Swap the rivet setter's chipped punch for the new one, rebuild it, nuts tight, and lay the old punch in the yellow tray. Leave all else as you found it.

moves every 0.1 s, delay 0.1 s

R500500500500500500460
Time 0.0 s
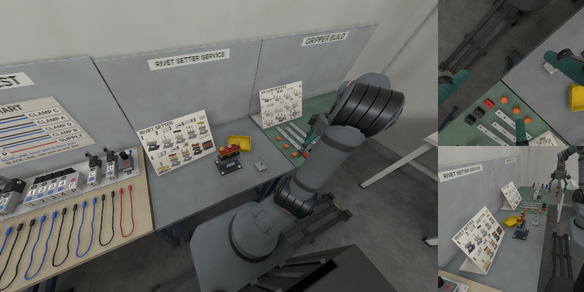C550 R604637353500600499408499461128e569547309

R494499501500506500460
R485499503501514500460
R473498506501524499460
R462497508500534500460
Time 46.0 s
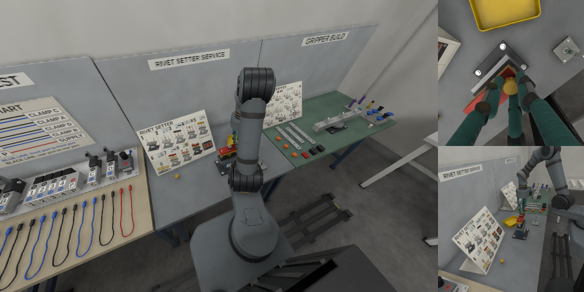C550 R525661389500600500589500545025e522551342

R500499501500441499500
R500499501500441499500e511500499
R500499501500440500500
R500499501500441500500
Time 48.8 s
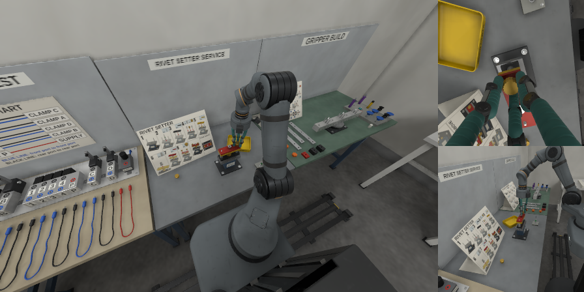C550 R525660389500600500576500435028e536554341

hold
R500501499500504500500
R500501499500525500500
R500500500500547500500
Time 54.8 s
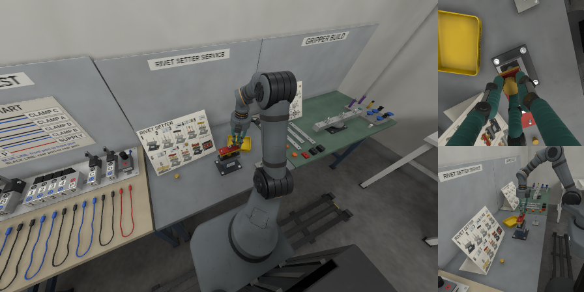C550 R525660389500600499573500431027e536554341

hold
R500501499500504500500
R500501499500525500500
R500500500500547500500
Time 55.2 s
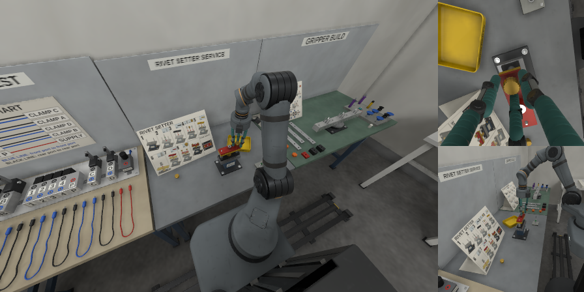C550 R525660389500600500571500429035e536553341

R500500500500557500500
R500500500500559501500
R500500500500559501500
R500500500500558500500
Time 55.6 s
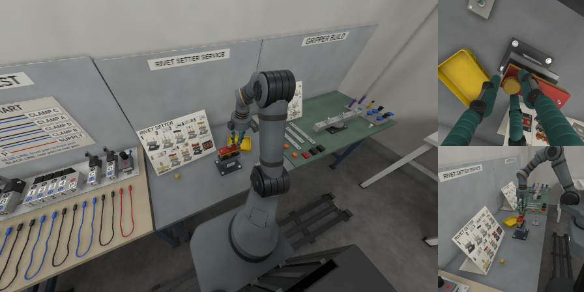C550 R525660389500600500493500400035e535553341

R500500500500558500500e499500500
R500500500500559500500
R500500499500559501500
R500500500500558501500
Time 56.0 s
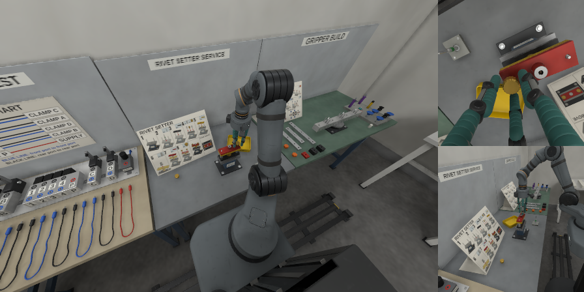C550 R525660389500600500425500434035e533552341

R500500500500558500500
R500500500500558500500
R500500500500558500500
R500500500500559500500
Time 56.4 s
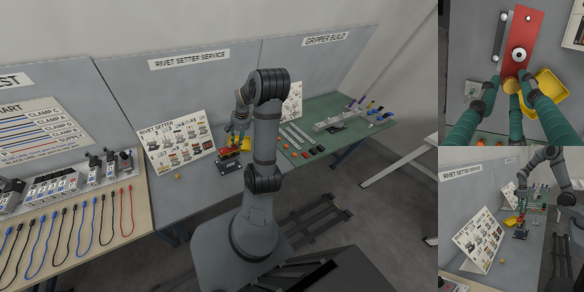C550 R525660389500600500404500528035e531551341

R500500500500559500500
R500500500500558501500
R500500500500558500500
R500500500500558500500
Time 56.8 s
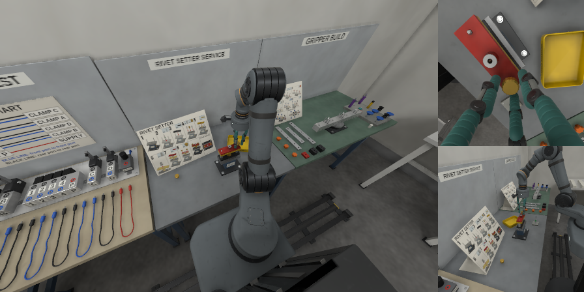C550 R526660389499600500462500592035e529551341

R499500500500558500500
R500500500500558500500
R500500500500558500500e495499500
R500500500500559500500
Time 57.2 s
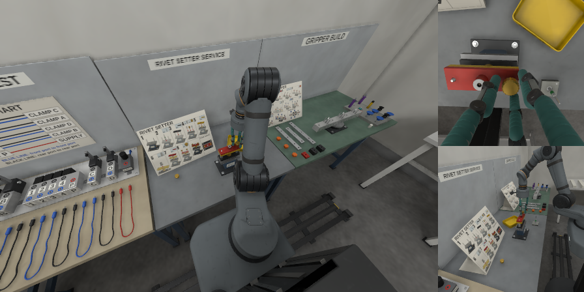C550 R525660389499600500548500588035e525551341

R500500500500559500500
R500500500500554500482
R500500500500533500500
R500500500500512499500
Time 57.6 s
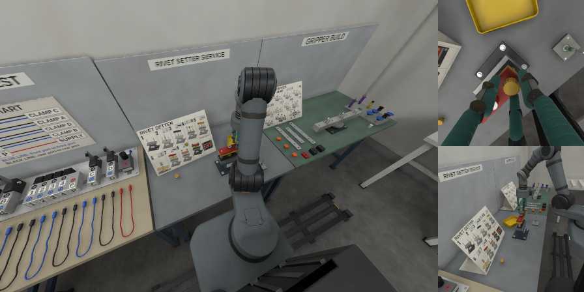C550 R525660389499600501597500525033e523551341

hold
R500499501500499500500
hold
hold
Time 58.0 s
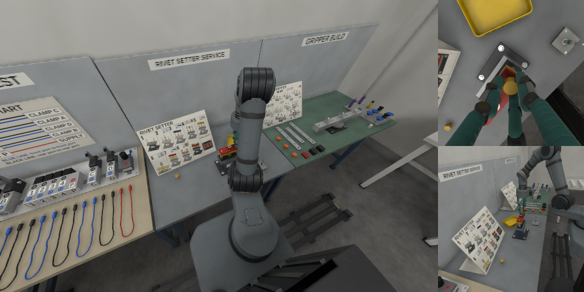C550 R525660389500600500598500521026e522551341

hold
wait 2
R500499501500475500500
R500499501500450500500
R500499501500441499500
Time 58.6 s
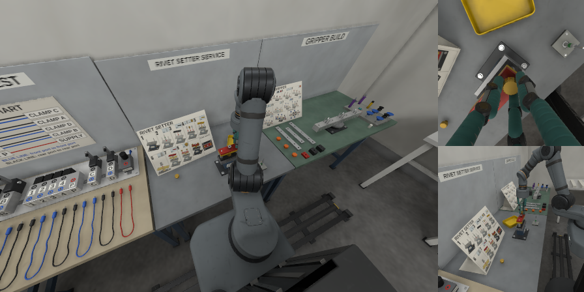C550 R525660389500600500594500535025e523551341

R500499501500441499500
R500499501500441499500
R500499501500441500500e510501499
R500499501500441500500
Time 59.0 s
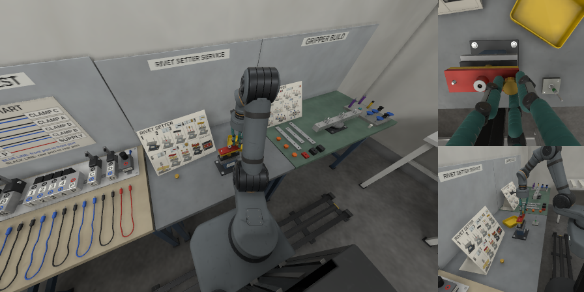C550 R525660389500600500532500595025e525551342

R500499501501441500500
R500499501501441499500
R500499501501441499500
R500499501500441500500
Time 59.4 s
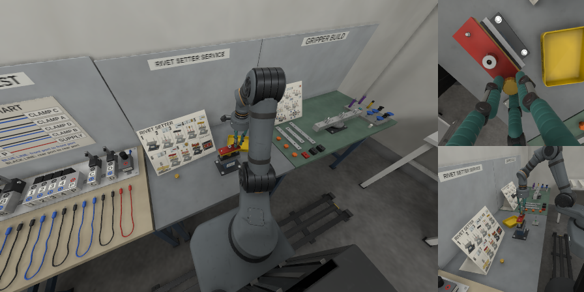C550 R525660389500600500456500590025e529551341

R500499501500441500500
R500499501501441500500
R500499501501442500500
R500499501501442499500
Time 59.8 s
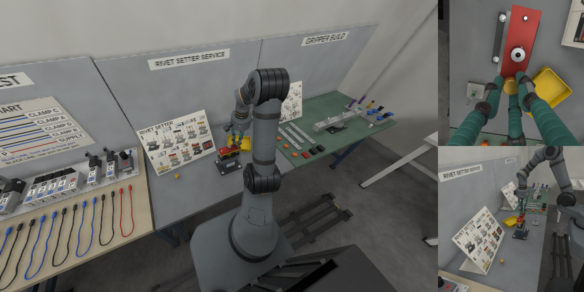C550 R525660389500600500401500510025e531551341

R500499501501441499500
R500499501501441500500
R500499501501442500500
R500499501501442500500
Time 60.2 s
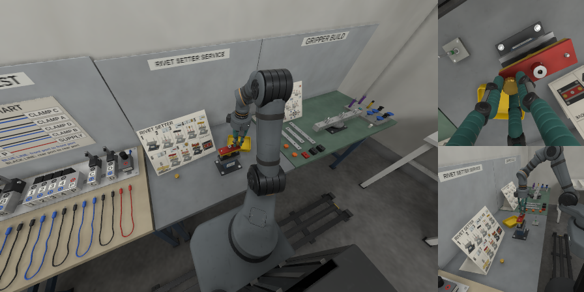C550 R525660389500600500430500429025e533552341

R500499501501441500500
R500499501501441500500
R500499501501442500500
R500499501501442500500
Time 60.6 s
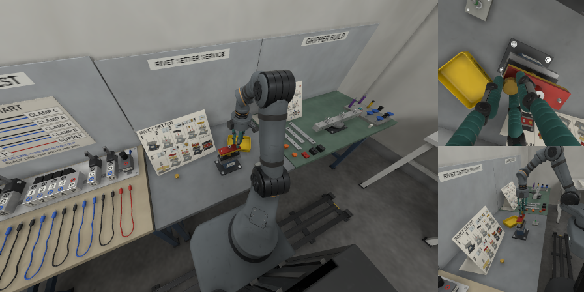C550 R525660389500600499511499401025e535553341

R500499501501445500510
R500499501501466500500
hold
hold
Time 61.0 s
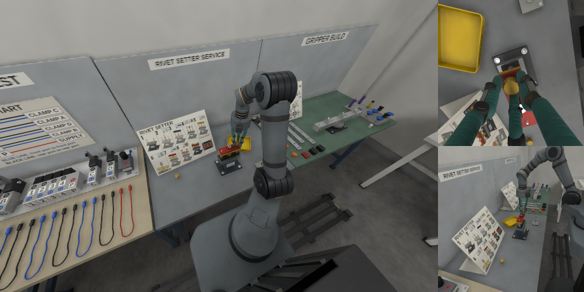C550 R525660389500600500575500434032e536553341

R500500499500504500500
R500500499500525500500
R500500500500547500500
R500501500500557500500
